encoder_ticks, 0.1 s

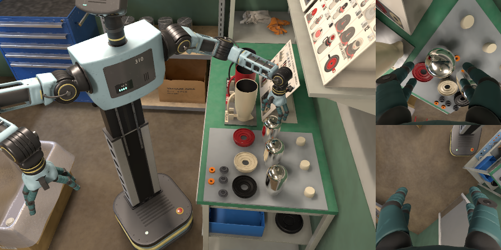R joints 8 106 3 111 -71 95 111, 381 -417 496, 0 0 -100, 0 100 0, 112, tips 19 -66 131, 19 66 131, -19 66 131, -19 -66 131. L joints -12 58 14 82 -121 87 -16, 356 570 206, -1 0 -100, 100 -4 -1, 90, tips 18 53 131, 19 -53 131, -19 -53 131, -19 53 131. Torso joints 914. Base. Camera 1029 -362 1284, -58 38 -72, 58 81 -4
2144,3249,2081,3307,1236,3129,3308,112,19,-66,131,19,66,131,-19,66,131,-19,-66,131,1913,2710,2210,2983,672,3036,1861,90,18,53,131,19,-53,131,-19,-53,131,-19,53,131,914,0,0,2048

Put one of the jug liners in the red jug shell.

2146,3249,2080,3307,1236,3130,3308,112,19,-66,131,19,66,131,-19,66,131,-19,-66,131,1933,2705,2190,2971,663,3022,1871,90,18,53,131,19,-53,131,-19,-53,131,-19,53,131,914,0,0,2048
